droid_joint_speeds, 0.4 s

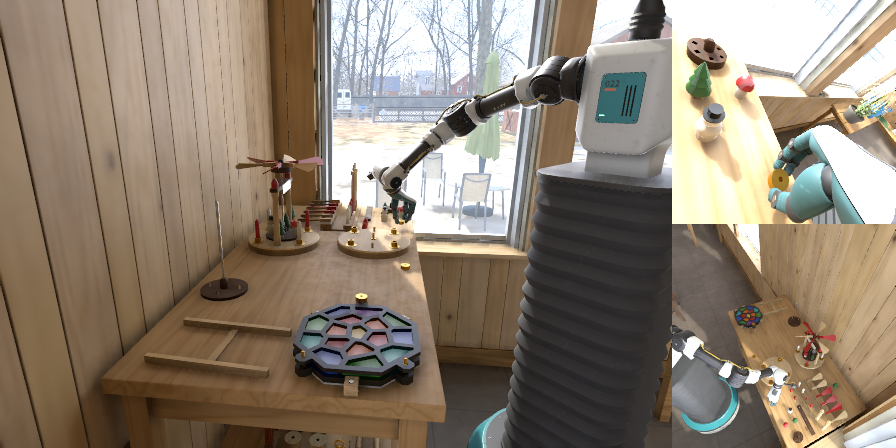R joints -38 71 67 75 -83 163, 20 -696 37, 0 0 -100, -100 10 0, 21, tips 15 27 124, 24 63 126, 6 64 125, -9 40 61, -21 39 55. Torso joints 461. Base. Camera 1182 373 489, -59 -75 -29, -79 62 0

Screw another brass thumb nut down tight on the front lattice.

[0.25, 0.05, 0.05, -0.40, -0.12, -0.41, 0.93, 0.000, 0.003, 0.000, 0.000, 0.000, 0.000, 0.000, 0.000, 0.000, 0.000, 0.000, -0.006, -0.001, -0.001, -0.004, 0.000, 0.000, 0.000, 0.000]
